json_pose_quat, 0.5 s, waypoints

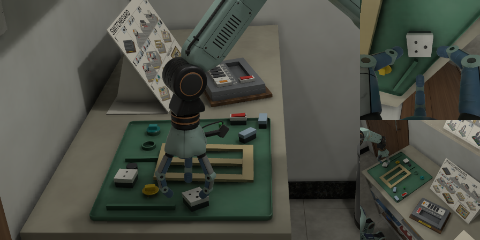R 475 238 57, 6 5 -100, -3 100 4, 66, tips 0 -41 147, 35 20 147, -36 21 146. Base. Camera 293 1327 770, 15 -88 -45, -99 -12 -9
{"arm": {"position": [0.475, 0.238, 0.057], "rotation": [0.032, -0.017, 0.999, 0.022], "gripper": 0.066, "thumb": [0.000, -0.041, 0.147], "index": [0.035, 0.020, 0.147], "middle": [-0.036, 0.021, 0.146]}, "base": [0.000, 0.000, 0.000]}

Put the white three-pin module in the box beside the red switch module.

{"arm": {"position": [0.475, 0.238, 0.036], "gripper": 0.042, "thumb": [0.000, -0.029, 0.147], "index": [0.024, 0.014, 0.147], "middle": [-0.026, 0.015, 0.146]}}
